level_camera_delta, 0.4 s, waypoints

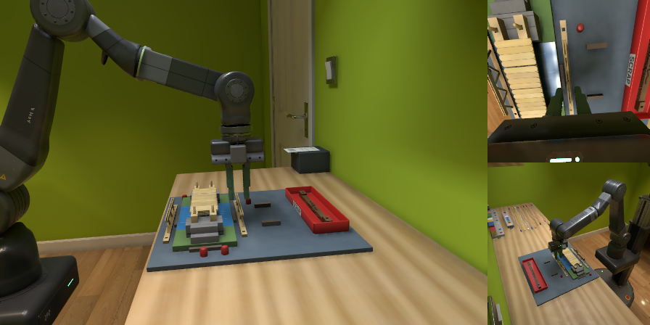R -21 227 746, 0 100 0, 99 0 10, 22. Base. Camera 1148, -1 21 98, 100 4 0

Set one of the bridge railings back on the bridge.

R500528502500500500500 B500500500
